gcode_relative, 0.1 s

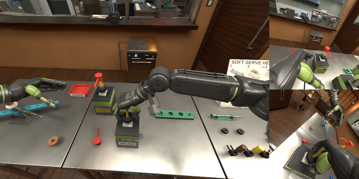R 367 98 1027, -1 1 -100, -12 99 1, 49, tips 15 14 124, 24 79 125, 6 79 125, -10 40 66, -21 39 60. L 363 374 1115, 25 -73 -64, -94 -33 0, 96, tips 15 12 123, 21 -106 124, 4 -106 125, -13 -107 122, -28 -104 102. Base. Head 11 43. Camera 103 18 1438, 72 13 -68, 18 -98 0

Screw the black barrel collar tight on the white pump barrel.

T1 G91 G1 X0.0 Y0.0 Z0.0 A0.0 B0.0 C0.0 S42.9
T1 M100 (thumb) -0.1 5.1 0.0
T1 M100 (index) 0.0 -5.5 0.0
T1 M100 (middle) 0.1 -4.8 0.0
